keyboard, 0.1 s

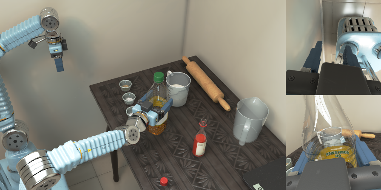R 66 862 923, 55 0 83, 83 0 -55, 78. L -361 862 1138, 0 100 0, 27 0 -96, 48. Camera 1792, 0 67 74, 100 0 0

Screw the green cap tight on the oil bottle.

R> d4 f6 x5
